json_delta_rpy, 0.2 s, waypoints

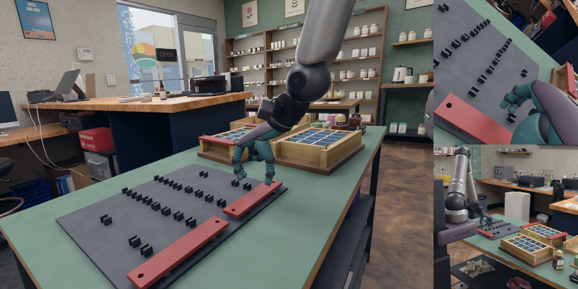R 446 178 72, 1 -1 -100, 100 -6 1, 55, tips 15 12 124, 24 81 126, 7 82 125, -10 41 66, -21 39 60. Base. Camera 178 621 291, 62 -74 -26, -78 -63 -8

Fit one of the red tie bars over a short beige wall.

{"arm": {"position": {"x": -0.7, "y": 0.7, "z": -12.8}, "rotation": {"roll": 0.4, "pitch": 0.1, "yaw": 0.1}, "thumb": {"thumb_x": 0.1, "thumb_y": 0.1, "thumb_z": 0.0}, "index": {"index_x": -0.1, "index_y": -0.4, "index_z": -0.1}, "ring": {"ring_x": 0.0, "ring_y": 0.0, "ring_z": 0.2}, "little": {"little_x": 0.5, "little_y": -0.8, "little_z": -0.8}}, "base": {"forward": 0.1, "left": 0.0, "turn_left": 0.0}}
